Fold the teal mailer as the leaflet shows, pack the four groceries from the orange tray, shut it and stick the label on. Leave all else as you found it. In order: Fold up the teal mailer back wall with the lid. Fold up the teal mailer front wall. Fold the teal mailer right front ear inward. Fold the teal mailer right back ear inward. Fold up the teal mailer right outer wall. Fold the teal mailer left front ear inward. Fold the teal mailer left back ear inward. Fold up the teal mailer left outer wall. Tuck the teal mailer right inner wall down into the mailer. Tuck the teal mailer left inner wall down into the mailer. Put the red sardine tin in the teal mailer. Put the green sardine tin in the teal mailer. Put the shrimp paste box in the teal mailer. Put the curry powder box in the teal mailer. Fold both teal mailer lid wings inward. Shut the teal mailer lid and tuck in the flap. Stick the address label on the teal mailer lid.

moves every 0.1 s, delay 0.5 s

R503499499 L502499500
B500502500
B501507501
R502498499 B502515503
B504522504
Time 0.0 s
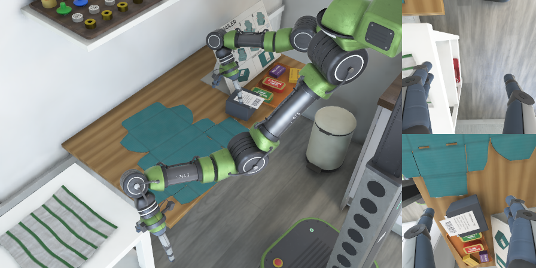C545 R526796608500600500431500573126t500425646i512574647m488574647e593716592 L463799432500600500569500427126t500575645i512426647m488426647e534742472

B505529505
L498501498 B505535506
B506541507
B507545508
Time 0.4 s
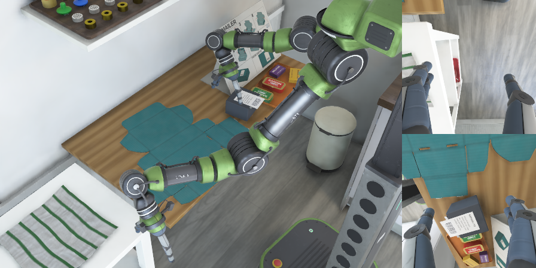C545 R525796606500600500431500573126t500425646i512574647m488574647e592716592 L463799431500600500569500427126t500575645i512426647m488426647e533742471

B507549509
B507552509
B508554509
B508556510
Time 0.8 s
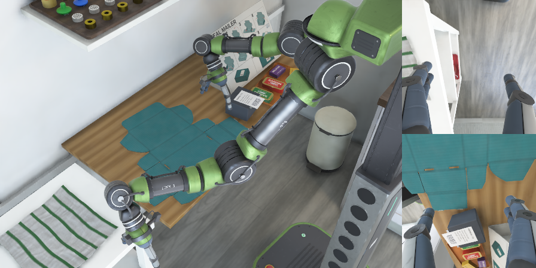C545 R512796596500600500430500571126t500425646i512574647m488574647e580715584 L452799420500600500570500429126t500575645i512426647m488426647e523741462

B508556510
B507555510
B507553509
B507550509
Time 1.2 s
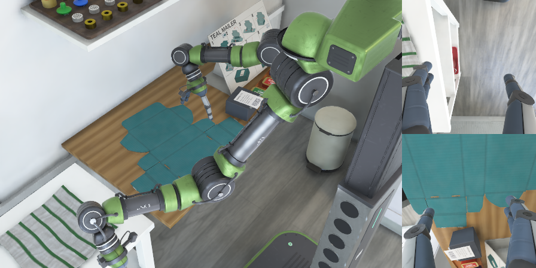C545 R491796580500600500428500570126t500425646i512574647m488574647e561716570 L437799402500600500572500430126t500575645i512426647m488426647e507741447

B507546508
B506541507
B506536506
B505530506
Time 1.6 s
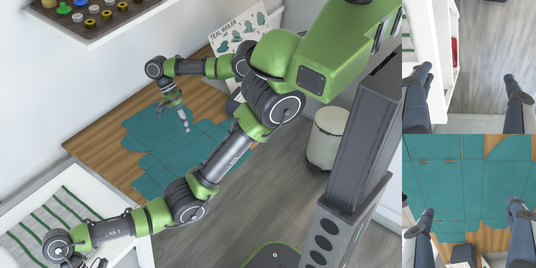C545 R469796561500600500426500567126t500425646i512574647m488574647e539716553 L420800381500600500574500433126t500575645i512426647m488426647e489741429

B504524505
B502517503
B501510501
hold
